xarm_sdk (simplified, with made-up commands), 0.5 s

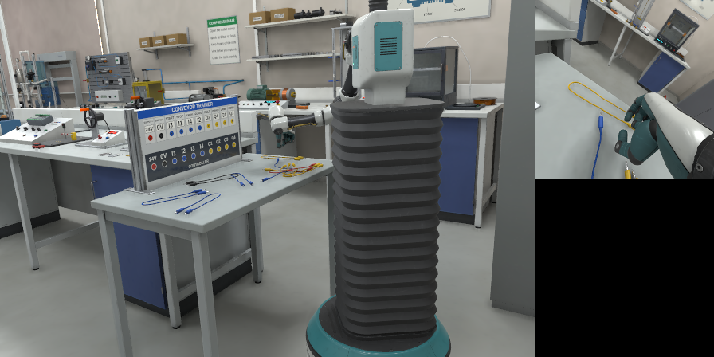R 311 -592 853, 8 -18 -98, -51 -85 11, 8, tips 18 31 106, 18 63 108, 6 43 75, -10 40 66, -22 39 60. Base. Camera 424 1598 1256, -1 -97 -25, -100 3 -6
arm.set_servo_cartesian([310.5, -591.6, 853.1, 173.4, -9.0, -30.0])
arm.set_gripper_position(67)
arm.move_thumb(17.5, 30.6, 106.4)
arm.move_index(18.0, 63.2, 107.7)
arm.move_middle(6.4, 43.2, 74.6)
arm.move_ring(-9.7, 40.3, 66.3)
arm.move_little(-21.5, 39.2, 60.1)
base.move(0.0, 0.0, 0.0)

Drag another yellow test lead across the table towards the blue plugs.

arm.set_servo_cartesian([305.5, -562.8, 858.7, 172.6, -5.2, -8.1])
arm.set_gripper_position(69)
arm.move_thumb(17.5, 30.3, 106.6)
arm.move_index(18.0, 63.3, 107.7)
arm.move_middle(6.4, 43.2, 74.9)
arm.move_ring(-9.7, 40.3, 66.4)
arm.move_little(-21.4, 39.2, 60.2)
base.move(0.0, -0.1, 0.0)
